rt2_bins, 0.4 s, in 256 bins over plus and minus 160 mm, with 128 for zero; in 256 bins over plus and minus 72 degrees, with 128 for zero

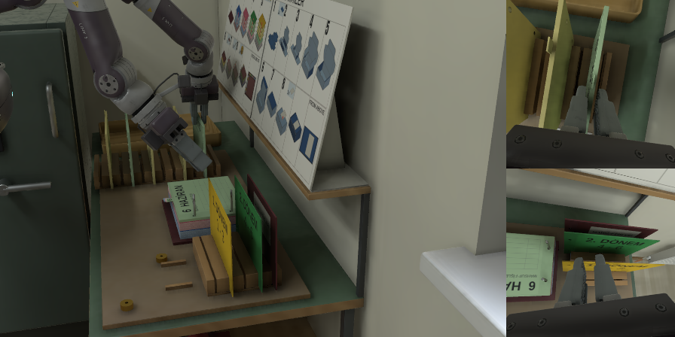R 517 -210 974, 64 -17 -75, 15 -93 34, 16. L 580 264 919, 0 38 -93, 100 0 0, 15. Base. Camera 374 -1288 1391, 21 91 -37, 97 -23 -2

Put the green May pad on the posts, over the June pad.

0 128 128 128 128 128 128 212 128 128 128 128 128 128 254 128 128 128
